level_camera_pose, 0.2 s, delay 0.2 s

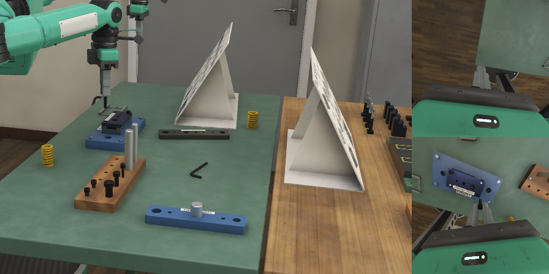R -250 433 1545, 0 100 0, 37 0 -93, 12. L -229 400 2200, 0 100 0, -14 0 -99, 0. Base. Camera 582, 2 34 94, 100 -5 0
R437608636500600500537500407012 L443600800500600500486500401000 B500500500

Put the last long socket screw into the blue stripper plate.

R437617639500600500549500413000
